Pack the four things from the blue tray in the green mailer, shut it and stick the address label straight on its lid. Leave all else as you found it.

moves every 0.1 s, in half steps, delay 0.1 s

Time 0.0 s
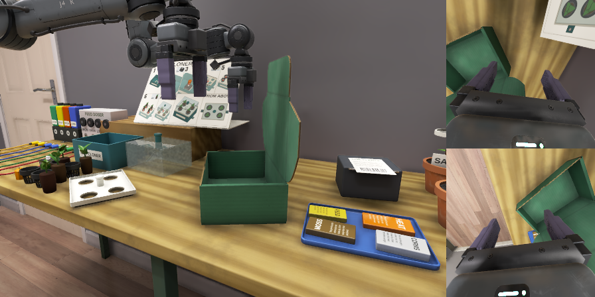C515 R480510388500600500549500587094e391472391 L514525465500600500549500587094e430477499

hold
B500499502
B500496507
B501492514
B502488521
B503484527
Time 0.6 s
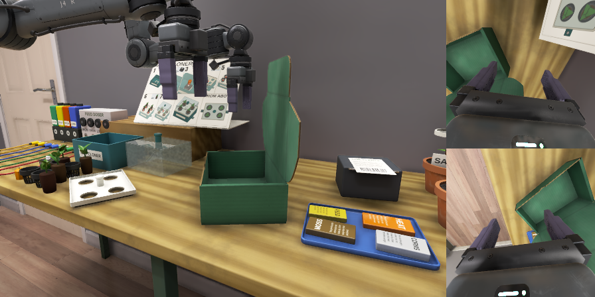C515 R481510389500600500547500588094e392472390 L512525466500600500547500588094e428477499

B503480534
B503476540
B504473546
B505470551
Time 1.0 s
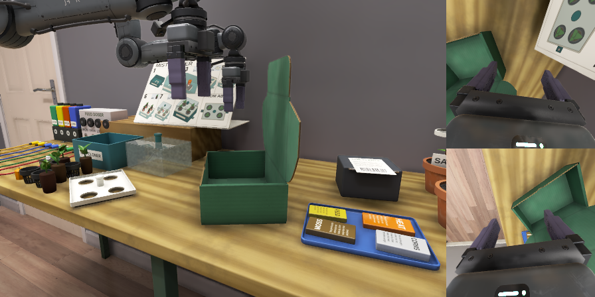C515 R484510391500600500538500593094e395472383 L508525471500600500538500592094e420477495

B506467557
B506465562
B507462566
B507460569
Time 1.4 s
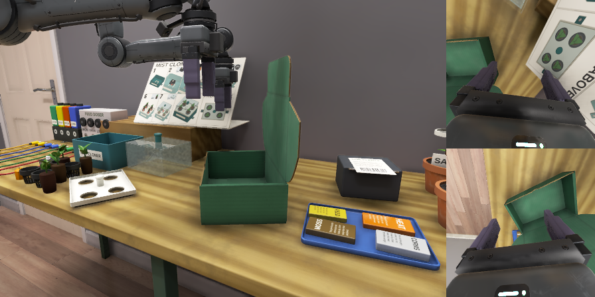C515 R489510395500600500521500598094e403472372 L498525478500600500521500598094e408477487

B508458573
B508456576
B509455579
B509454580
